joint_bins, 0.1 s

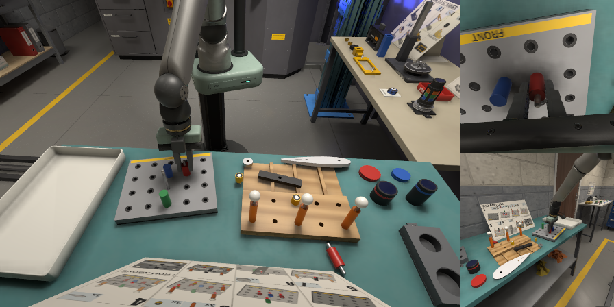R joints 10 43 -18 96 24 35 -29, 585 -219 55, 16 -3 -99, 22 98 0, 20. Torso joints 505. Base. Camera 1044 -209 538, -69 19 -70, 27 96 -1

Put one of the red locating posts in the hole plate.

128 128 128 128 128 128 127 80 128 128 128 128
